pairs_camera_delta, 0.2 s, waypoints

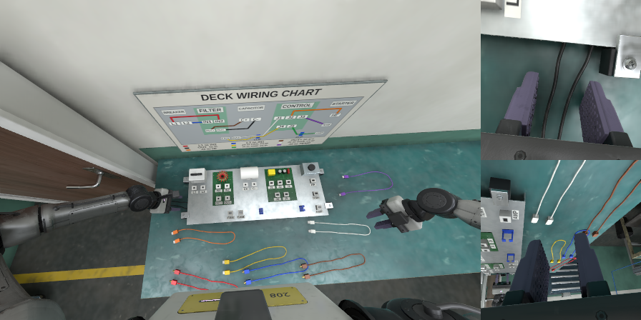R 481 213 572, -44 54 72, 48 82 -31, 28. L -287 194 722, 47 33 82, -1 93 -37, 43. Base. Head -4 69. Camera 767, 0 -36 -93

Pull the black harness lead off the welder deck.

R: position x=+0 y=+0 z=+0 | L: position x=-8 y=-1 z=+3 rotation rx=+0.0 ry=-8.0 rz=+0.2 | base forward=+0 left=+0 turn_left=+0.0
